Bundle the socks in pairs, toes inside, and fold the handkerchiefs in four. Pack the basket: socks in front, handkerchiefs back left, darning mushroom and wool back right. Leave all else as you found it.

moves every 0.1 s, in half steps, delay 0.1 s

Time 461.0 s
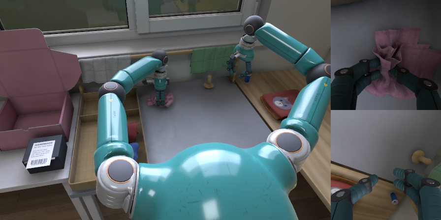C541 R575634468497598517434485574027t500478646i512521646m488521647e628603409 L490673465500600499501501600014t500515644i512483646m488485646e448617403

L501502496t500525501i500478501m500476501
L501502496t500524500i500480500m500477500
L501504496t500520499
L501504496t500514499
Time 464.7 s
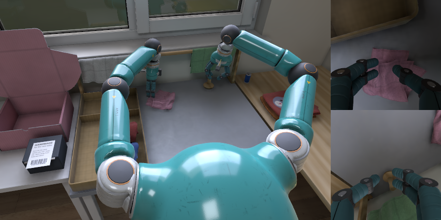C541 R551642473491596526404484525022t500480646i512519647m488519647e616607417 L479663470494600497513504599027t500522645i512478646m488478646e453612404

R456514511507470495500 L487518514500502502500
R456514509507470495500 L492520513
R458514509505472497500 L494522511
R466510509505476497500 L496520512
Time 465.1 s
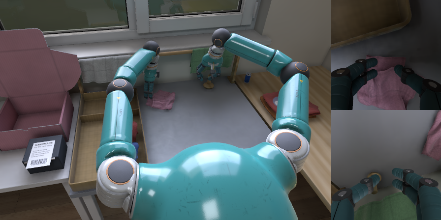C541 R541645475488595528401487502022t500480646i512519647m488519647e610608420 L477667473493600497515504599030t500524645i512477647m488477646e456615405

R475508506504482499500 L498514510
R488506502502490500500 L499508504
R496502499
hold
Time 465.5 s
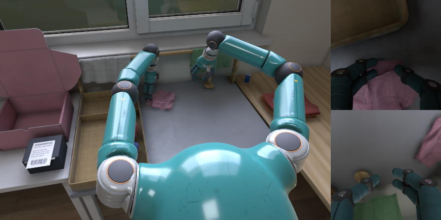C541 R535647476485595529401488488022t500480646i512519647m488519647e607609422 L476671475493600497515504599030t500524645i512477647m488477646e460617405

R500500500
hold
hold
L500508500498500500500
L500514500
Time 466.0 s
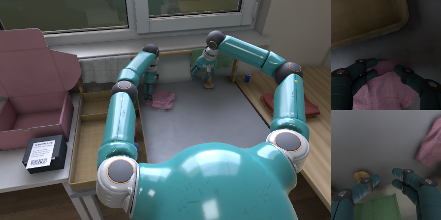C541 R535647476485595529401488488022t500480646i512519647m488519647e607609422 L476671475493600497515504599030t500524645i512477647m488477646e459617405

L502514500
L500508500
L500506500
hold
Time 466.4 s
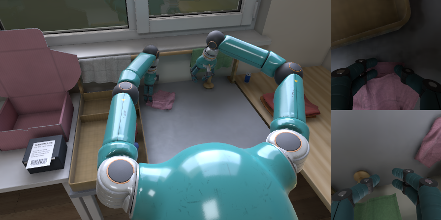C541 R535647476485595529401488488022t500480646i512519647m488519647e607609422 L476673475493600496515505599029t500524645i512477647m488477646e460618405

Lt500501501
hold
Lt500502501
hold
Lt500503501
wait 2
L500508500
Lt500504501
hold
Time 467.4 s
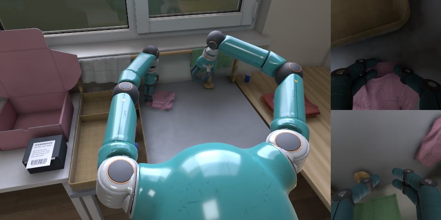C541 R535647476485595529401488488022t500480646i512519647m488519647e607609422 L476673475493600497515504599029t500523645i512477647m488477646e460618405

hold
L501506496496502501500t500499500i500503499m500501500
L501506494494502501500t500494499i500506499m500505499
L501508494494500501500t500488497i500510497m500509498
L499508494t500488496i500509497m500509497
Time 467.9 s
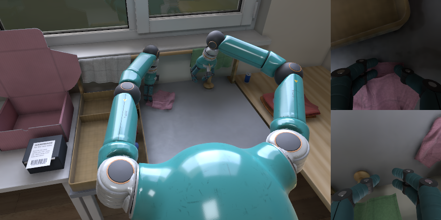C541 R535647476485595529401488488022t500480646i512519647m488519647e607609422 L476673475493600495516506599026t500522645i512479646m488478646e462618405

L497506491496500499500t500490497i500508498m500508498
L497502493496500499500i500506499m500506499
L499502496t500496500
L501504496498500502500t500497500i500504500m500504500
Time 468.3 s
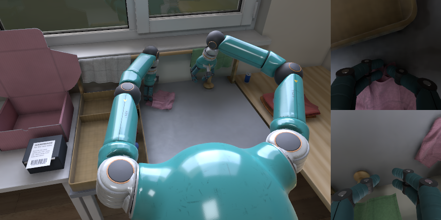C541 R535647476485595529401488488022t500480646i512519647m488519647e607609422 L476674474493599492515509598004t500509641i512489644m488488644e462619405

L499504494t500497500i500504500m500504500
L499504496498500502500t500497500m500504500
L499506496498500500500t500496499i500504499m500503500
L501506496498500500500t500496499m500503500
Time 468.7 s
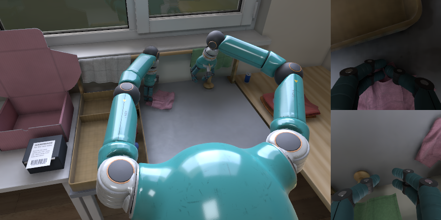C541 R535647476485595529401488488022t500480646i512519647m488519647e607609422 L476674472492599491515510598000t500506641i512493644m488493643e462619405

L499506496t500496499i500503499m500503500
L499506494498500502500
Lt500496499i500503500m500503500
L500506498498500500500
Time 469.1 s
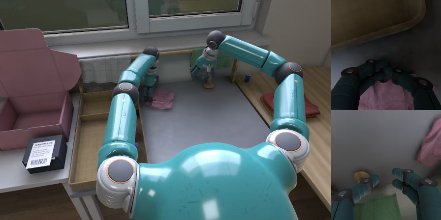C541 R535647476485595529401488488022t500480646i512519647m488519647e607609422 L475674471492599490515511598000t500505642i512495643m488493643e460619405

Lt500495498m500504499
Li500503499
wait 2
L500502498
L500494498
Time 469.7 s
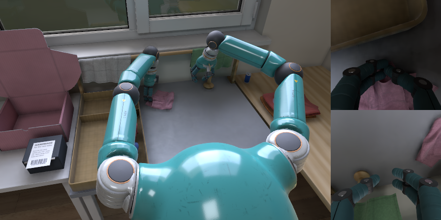C541 R535647476485595529401488488022t500480646i512519647m488519647e607609422 L475673471492599490515512598000t500505642i512496644m488493644e461619405

L498488498501498496500m500505499
L497484495503494492500t500494498
L493486493506492489500i500503499
L491488492506492487500
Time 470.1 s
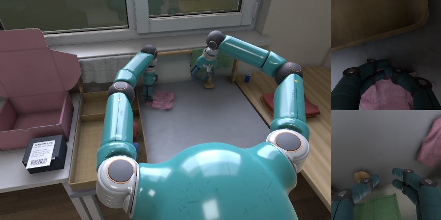C541 R535647476485595529401488488022t500480646i512519647m488519647e607609422 L475671470496600491513510599000t500505642i512496644m488493645e456618405

L491488492506490487500i500504499m500506498
L491486490507490485500t500494497
L491488490507490485500t500493497
L491488490507490485500i500504498
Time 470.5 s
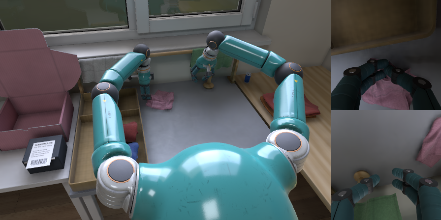C541 R535647476485595529401488488022t500480646i512519647m488519647e607609422 L473668469507600496506503600000t500505643i512497644m488493645e443616402

L491488490506492487500
L491488490506492487500m500507498
L493490491506492489500
L495492495504494490500i500504498
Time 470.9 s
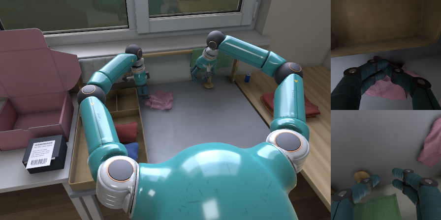C541 R535647476485595529401488488022t500480646i512519647m488519647e607609422 L472666467517599502500498600000t500505643i512497644m488493645e432616398

Lm500507497
Lt500492497i500505498
hold
L500500498
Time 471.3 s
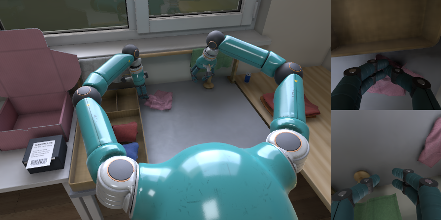C541 R535647476485595529401488488022t500480646i512519647m488519647e607609422 L471665466520598503498497600000t500505643i512497644m488494645e429617397

Lm500508497
Lt500492496
hold
R491502503t500499500i500501500m500501500
R475508506
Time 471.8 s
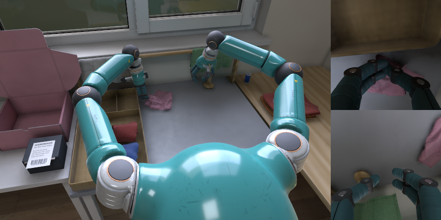C541 R535647476485595529401488488022t500480646i512519647m488519647e607609422 L471665466520598503498497600000t500504643i512497644m488493646e429617397

R458514509500498500500t500499500
R445518513
R439520514502498498500
R435522515502496498500
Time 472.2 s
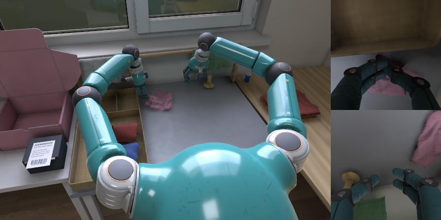C541 R525650479485595528402488487024t500479646i512520647m488520647e599611425 L472665466520598503498497600000t500504643i512497644m488493646e429617397

R435522515
R437520514500498500500e438506508
R437520514500498500500e441502502
R437520514502496500500
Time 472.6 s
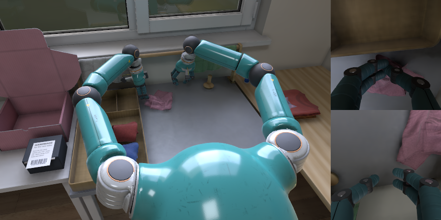C541 R511655482485595528402489485024t500479646i512520647m488520647e585613427 L471665466520598503498497600000t500504643i512497644m488493646e429617397

R437524514
R439530512
R443538511
R448544508
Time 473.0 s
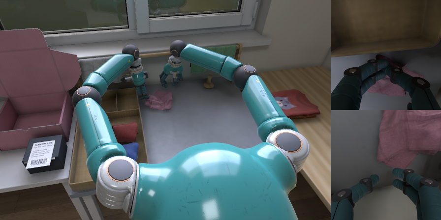C541 R498661485485595528402489483024t500479646i512520647m488520647e571615427 L471665466520598503498497600000t500504643i512497644m488493646e429617397

R454542507
R465534504
R475522502
hold
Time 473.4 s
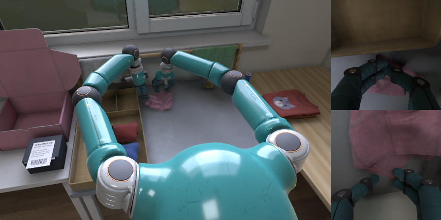C541 R489669486485595528402489483024t500479646i512520647m488520647e559620426 L471665466520598503498497600000t500504643i512497644m488493646e429617397

R498502502
hold
R500500500
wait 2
R494508501499498504500
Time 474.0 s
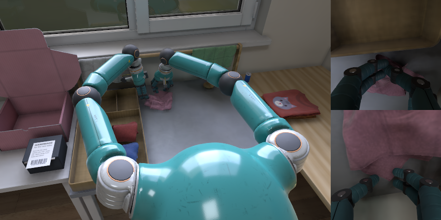C541 R488670486485595529402489483024t500479646i512520647m488520647e558621425 L472665466520598503498497600000t500504643i512497644m488493646e429617397

R488516500499496508500
R490516500
R498508502
R498506500
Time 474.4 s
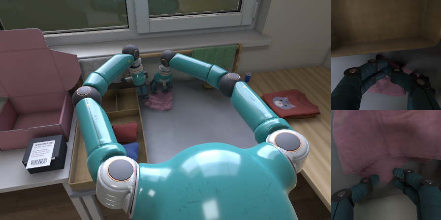C541 R486672486481594528403486482024t500479645i512520647m488520647e558622425 L472665466520598503498497600000t500504643i512497644m488493646e429617397

Rt500499500
hold
hold
R500506500
hold
Rt500499501
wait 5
R498506500500500502500t500502500i500497499m500497499
R498504500499498506500t500506498i500494498m500493498
R498506500t500511496i500491497m500490497
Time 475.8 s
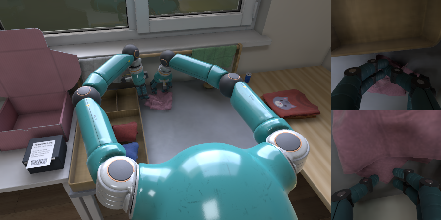C541 R486672486481594528403486482023t500479645i512520647m488520647e558622425 L472665466520598503498497600000t500504643i512497644m488493646e429617397

R500506500499498506500t500512496i500490497m500490497
R500502500499498506500t500509497
R500500500500500500500t500506499i500494499m500495499
Rt500504499i500496499m500496499
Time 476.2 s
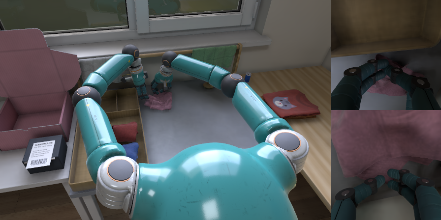C541 R486673486476593527404481480001t500491641i512510644m488509644e561624426 L471665466520598503498497600000t500504643i512497644m488493646e429617397

Rt500503500i500496500m500496500
Rt500503500i500497500m500496500
Rt500503500m500498500
Rt500491504i500507503m500508503
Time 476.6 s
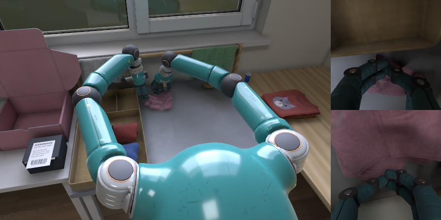C541 R486673486477593528404482480000t500495641i512506644m488505644e560623426 L471665466520598503498497600000t500504643i512497644m488493646e429617397

R500498500t500489504i500511504m500510503
R500494500t500492503i500510503m500506502
R502490498499502496500t500489501i500517502m500510501
R505488495496502487500t500487500m500512500
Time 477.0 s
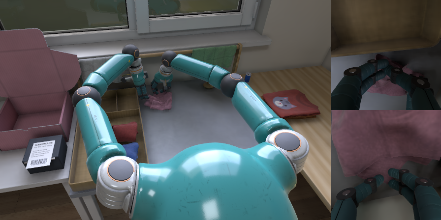C541 R486672486477593528404482480009t500487645i512514647m488513646e560623426 L472665466520598503498497600000t500504643i512497644m488493646e429617397

R503490494496502485500t500489500i500508499
Ri500503499
hold
hold
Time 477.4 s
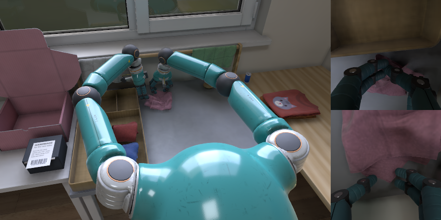C541 R487670485485595526402490482032t500475645i512524646m488523646e555621424 L471665466520598503498497600000t500504643i512497644m488493646e429617397

hold
hold
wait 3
R498504500500500498500
R496508499
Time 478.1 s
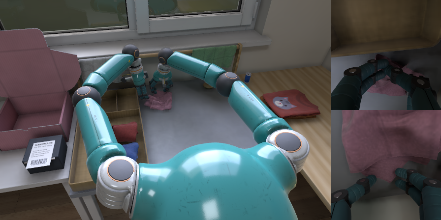C541 R487670485485595526402490482033t500474645i512525646m488524646e555621424 L472665466520598503498497600000t500504643i512497644m488493646e429617397

R496508499500502498500
R500508502
hold
R500502500
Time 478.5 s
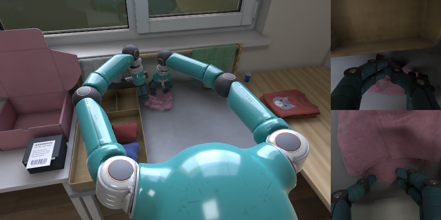C541 R486672485487596526402491483033t500474645i512525646m488524646e553622424 L471665466520598503498497600000t500504643i512497644m488493646e429617397

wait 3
R500504500
R500506500
R500508500
R500510500t500500501
hold
hold
Rt500499501
hold
Rt500498501
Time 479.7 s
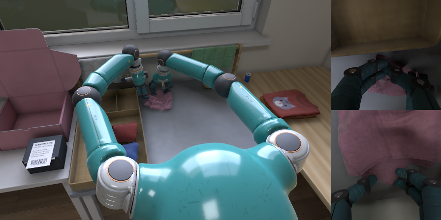C541 R487672485487595527402491483032t500475645i512525646m488524646e553622424 L472665466520598503498497600000t500504643i512497644m488493646e429617397

hold
R498510500t500501501i500498500m500498500
R498510500498498502500t500503500
R496512499497498504500t500506498i500496499m500496499
R496512499497498506500i500496499m500496499
R496512497497498508500t500505499
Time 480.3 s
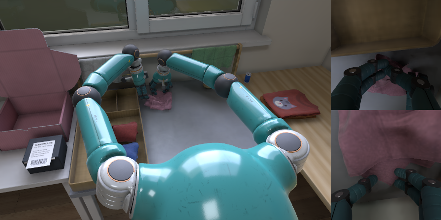C541 R486672485486596526402490482028t500478644i512522646m488522646e553622424 L472665466520598503498497600000t500504643i512497644m488493646e429617397

hold
R500510500499498506500
R498512500t500502500i500499500m500498500
R498512500497498506500m500499500
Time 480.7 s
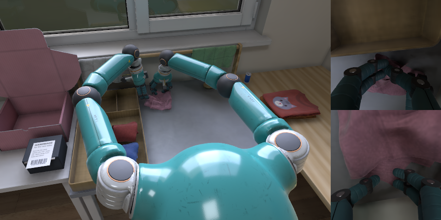C541 R486672485482595525403487481022t500481644i512520645m488520646e556623425 L472665466520598503498497600000t500504643i512497644m488493646e429617397

Ri500499500m500499500
R498510500497498506500
Rt500501501i500499500m500499500
R498510500499500506500t500500501
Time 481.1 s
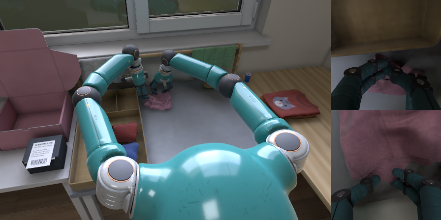C541 R486672485479595524403484480020t500482643i512519645m488519645e557623425 L472665466520598503498497600000t500504643i512497644m488493646e429617397

R496510499499500506500t500501501
R498512500499498506500t500500501
Rt500501500i500499500m500499500
R498512498497498504500i500498500m500498500
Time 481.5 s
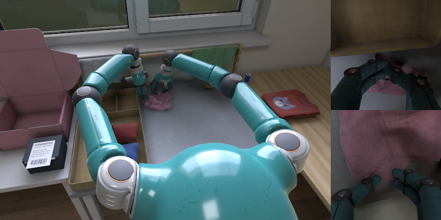C541 R486672485476594524404481479018t500484643i512519645m488518645e560624426 L472665466520598503498497600000t500504643i512497644m488493646e429617397

Rt500501500
R498510500
hold
Rt500500501i500499500
Rm500499500
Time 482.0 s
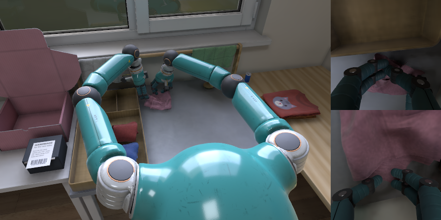C541 R486672485475594524404480479014t500485643i512517645m488516645e560624426 L472665466520598503498497600000t500504643i512497644m488493646e429617397

Rt500500501
Rt500500501
Ri500499500m500499500
Rt500500501
Rt500500501i500499500m500499500
Rt500500501i500499500
Rt500500501m500499500
Rt500500501i500499500
Rt500500501i500499500m500499500
Ri500499500m500499500
Rt500500501i500499500m500499500
Ri500499500m500499500
Rm500499500
R498506498t500497501i500501500m500501500
R496502497t500492502i500506501m500506501
R496500499501502496500t500487502i500510501m500510501
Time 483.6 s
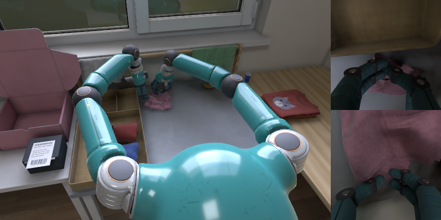C541 R486672485475594523404480479008t500489643i512514645m488513645e560624426 L472665466520598503498497600000t500504643i512497644m488493646e429617397

R496496499501504492500t500487502i500509501m500510501
R496498499502504486500t500487502
R492498499503504484500t500491501
R492498499504504487500t500493501
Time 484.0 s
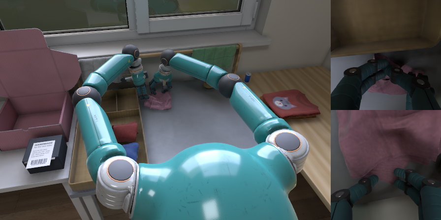C541 R485672485481595525403485480029t500477645i512523646m488523646e556623425 L471665466520598503498497600000t500504643i512497644m488493646e429617397

R496498499504504488500t500498500
hold
R498498500t500504499i500498499m500497499
Rt500507499i500496499m500496499
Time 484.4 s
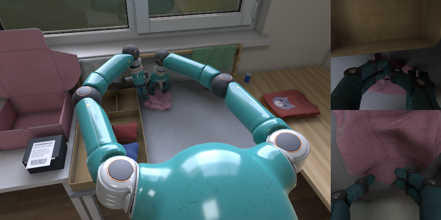C541 R484672485489596527402494483035t500471645i512524646m488524646e550621423 L471665466520598503498497600000t500504643i512497644m488493646e429617397

Rt500506499
Rt500504499i500497500m500497500
Rt500498501i500503501m500503501
Rt500496501i500506501m500505501
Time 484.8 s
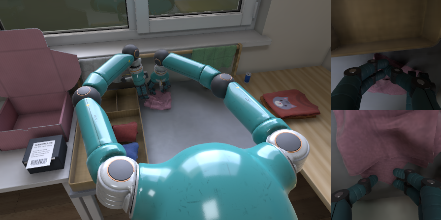C541 R484672485489596527402494483026t500477644i512520645m488520646e550621423 L472665466520598503498497600000t500504643i512497644m488493646e429617397

R500502500500498498500t500493501i500508501m500508501
R498504500500496498500
R498504500i500504500
R500504500m500502500
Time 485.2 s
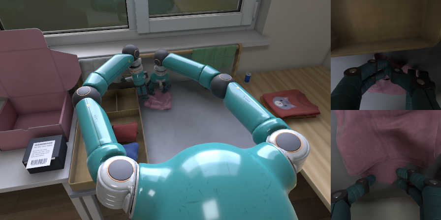C541 R484672485489596527402495481038t500472645i512527647m488527647e549621422 L471665466520598503498497600000t500504643i512497644m488493646e429617397

R500506500
R500506500
R500506500
hold
Ri500502501
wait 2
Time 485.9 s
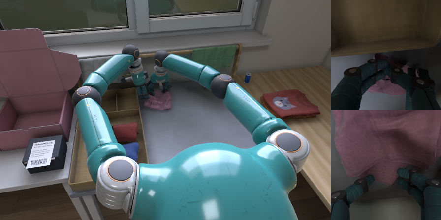C541 R484672485489596527402494481041t500471645i512528646m488528647e549622422 L472665466520598503498497600000t500504643i512497644m488493646e429617397

R500508500
Rt500499500i500502502
hold
Ri500503502
hold
hold
Ri500504501
hold
hold
Ri500505502
R500510500500498498500
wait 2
